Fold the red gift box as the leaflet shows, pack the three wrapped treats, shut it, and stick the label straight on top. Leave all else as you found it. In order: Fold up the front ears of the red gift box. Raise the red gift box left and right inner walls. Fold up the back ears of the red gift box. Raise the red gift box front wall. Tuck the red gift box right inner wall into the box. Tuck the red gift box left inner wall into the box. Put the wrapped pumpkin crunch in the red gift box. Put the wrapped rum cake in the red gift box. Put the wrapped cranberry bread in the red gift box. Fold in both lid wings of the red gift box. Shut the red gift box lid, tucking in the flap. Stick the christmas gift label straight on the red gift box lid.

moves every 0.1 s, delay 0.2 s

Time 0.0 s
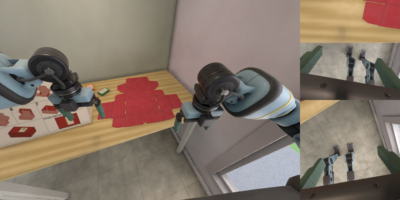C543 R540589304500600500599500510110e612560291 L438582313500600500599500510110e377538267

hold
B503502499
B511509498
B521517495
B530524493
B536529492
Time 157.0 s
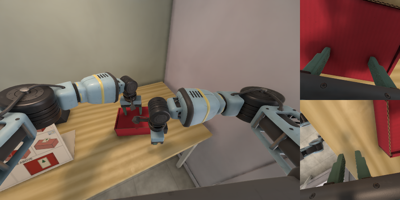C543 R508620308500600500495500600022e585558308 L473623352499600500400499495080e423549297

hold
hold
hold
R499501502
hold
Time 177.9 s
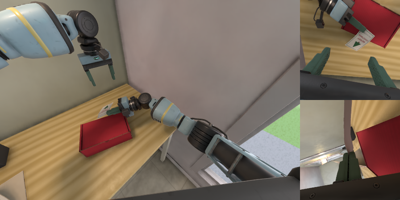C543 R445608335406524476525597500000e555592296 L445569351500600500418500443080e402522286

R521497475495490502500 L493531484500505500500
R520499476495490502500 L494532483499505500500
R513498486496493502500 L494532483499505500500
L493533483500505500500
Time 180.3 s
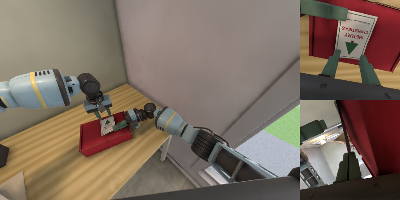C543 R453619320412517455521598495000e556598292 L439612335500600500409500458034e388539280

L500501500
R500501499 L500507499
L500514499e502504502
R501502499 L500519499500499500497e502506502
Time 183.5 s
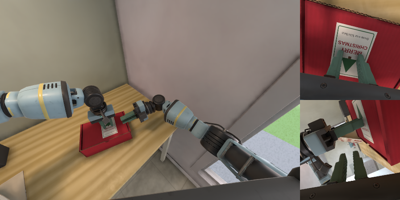C543 R464609326412517455522597495014e566596294 L442623329500600500410500457029e387543280

L500503499
L500498499e500496500
L502493496
L505491489
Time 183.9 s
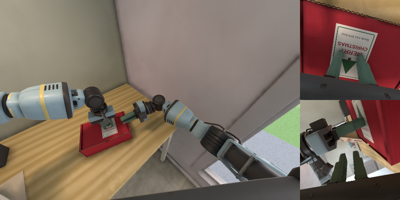C543 R464609326412517455522597495014e566596294 L442623328499600500410500457029e387543280

L507495484
L508503482
L506509487
L503512493
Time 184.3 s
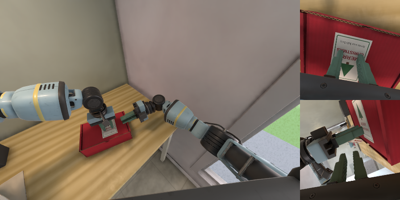C543 R464608326412517455522598495014e566596295 L444621323500600501410500457029e386542279

L501509499
hold
hold
hold
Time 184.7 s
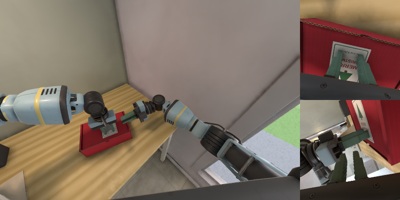C543 R464609326412517455522598495014e566596295 L445624321499600501410500457029e386543280

hold
hold
hold
R499499502
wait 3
R502492497500500500540 L500500500499501499540
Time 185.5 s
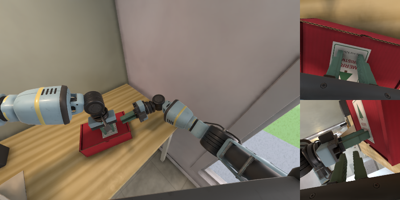C543 R464608326412517455522598495014e565595295 L445624321499600501410500457029e386543280

R504482493500500500540e514495502 L500492500499501499540
R505477491501500500540 L499478499500500500540
R505477490501500500540 L497465498500500500534e494480493
R505479489500499500533 L486464493e487480486
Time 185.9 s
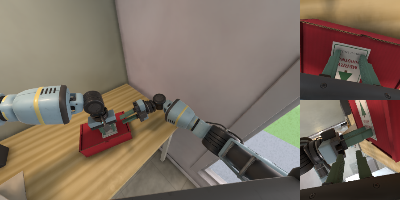C543 R465604324412517455522597495040e570594295 L445621321500600500409500458053e385541278

R505479490 L475466489
R504478491 L468469485
R504480491 L465470484500500500500
R503487494 L463471483
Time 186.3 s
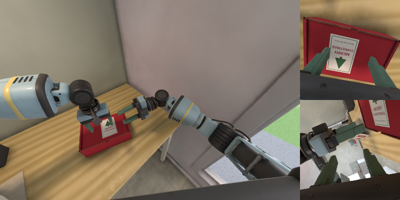C543 R467594320413518455522597496057e575592296 L438606317500600500409500458080e377534269

L466473484
L479483490e488495480
L493494497e497496494
Le501499501
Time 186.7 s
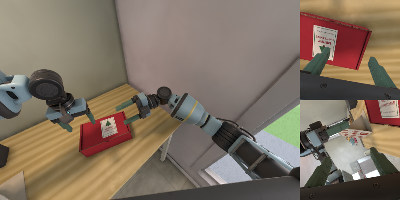C543 R468590318413518455522597496080e577592296 L423594311500600500409500458080e368531257

hold
L500501500
hold
hold
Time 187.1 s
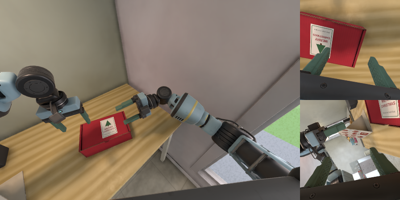C543 R468589318413517455522597496080e577592296 L423593310500600500409500458080e368531256

R500500499
hold
hold
hold
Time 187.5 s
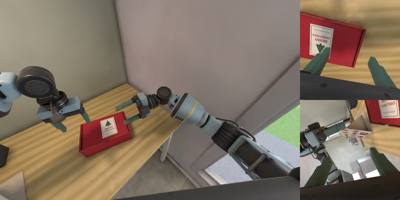C543 R468589318413517455522598496080e577592296 L423593310500600500409500458080e368531256

hold
hold
hold
hold
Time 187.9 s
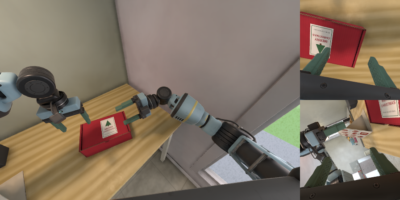C543 R468589318413517455522597496080e577592296 L423593310500600500409500458080e368531256

done
